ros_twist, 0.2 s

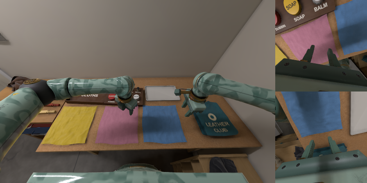R 393 -265 146, 1 0 -100, 100 0 1, 46. L 408 60 116, 0 0 -100, -58 -82 0, 44. Base. Head 0 49. Camera 136 0 594, 66 0 -75, 0 -100 0

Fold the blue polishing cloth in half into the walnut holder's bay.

right_twist: {linear: {x: 0.001, y: -0.001, z: -0.061}, angular: {x: 0.00, y: 0.00, z: 0.00}}
right_gripper: {position: 0.046}
left_twist: {linear: {x: -0.011, y: -0.077, z: -0.019}, angular: {x: 0.01, y: 0.01, z: -0.66}}
left_gripper: {position: 0.044}
cmd_vel: {linear: {x: 0.000, y: 0.000}, angular: {z: 0.00}}
head: {pan: 0.00, tilt: 0.00}
